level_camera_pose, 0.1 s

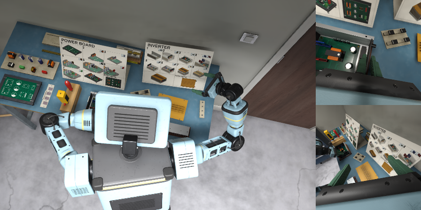R 311 1361 629, -66 57 49, 59 -1 80, 110. L -153 1668 578, 13 79 59, 98 0 -21, 13. Base. Camera 1738, 6 94 34, 100 -6 0
R578840407434557549559499580110 L462917394513579559598500479013 B500500500

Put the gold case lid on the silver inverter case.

R578832407434557549559499580070 L462915394
